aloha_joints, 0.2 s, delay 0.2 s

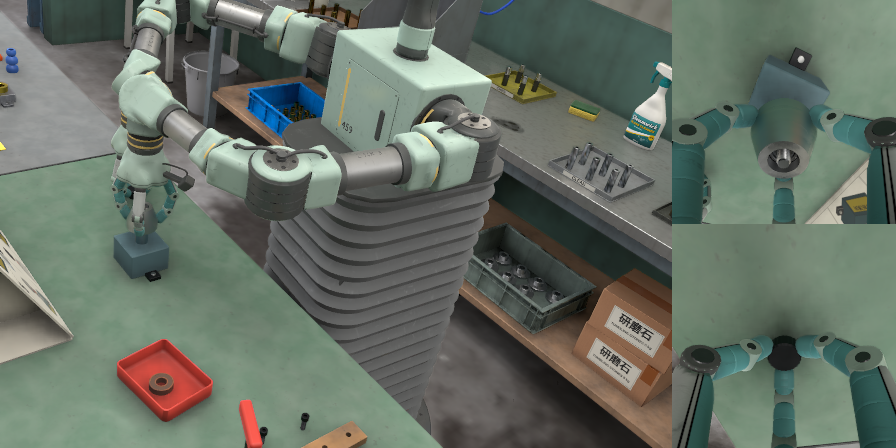R joints 99 54 -118 113 -116 82 -110, 443 -291 25, 0 0 -100, 82 -58 0, 22, tips 0 -19 146, 17 10 146, -16 10 146. L joints 86 0 -83 75 -135 117 95, 512 -73 102, 0 0 -100, 50 87 0, 48, tips 0 32 146, 28 -16 146, -28 -16 146. Torso joints 334. Base. Camera 943 969 874, -54 -64 -54, -82 55 18
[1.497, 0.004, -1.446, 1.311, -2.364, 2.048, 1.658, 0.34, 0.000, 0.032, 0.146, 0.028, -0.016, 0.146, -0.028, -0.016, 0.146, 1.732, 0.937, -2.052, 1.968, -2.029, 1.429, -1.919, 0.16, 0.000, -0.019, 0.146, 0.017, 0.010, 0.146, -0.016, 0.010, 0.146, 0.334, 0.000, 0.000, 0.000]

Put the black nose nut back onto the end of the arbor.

[1.502, 0.005, -1.447, 1.313, -2.360, 2.053, 1.658, 0.38, 0.000, 0.036, 0.147, 0.031, -0.019, 0.146, -0.032, -0.018, 0.146, 1.733, 0.938, -2.052, 1.971, -2.030, 1.431, -1.917, 0.05, 0.000, -0.005, 0.140, 0.001, 0.000, 0.137, 0.002, -0.001, 0.136, 0.334, 0.000, 0.000, 0.000]
